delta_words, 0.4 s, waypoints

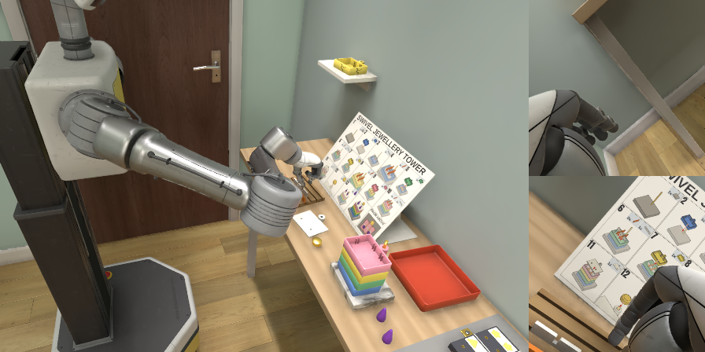R 185 681 932, 12 99 6, 90 -13 42, 2, tips 16 37 134, 17 64 135, 7 47 80, -11 44 72. L -349 882 1205, 11 99 9, -95 13 -28, 104, tips 9 10 133, 25 -112 135, 7 -113 135, -11 -113 131. Base. Camera 1550, 4 58 81, 100 -6 0

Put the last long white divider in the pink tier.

R right 2 down 27 away 1 tipaway 0 open 1t500500500i500500500m500500500r500500500 B500500500
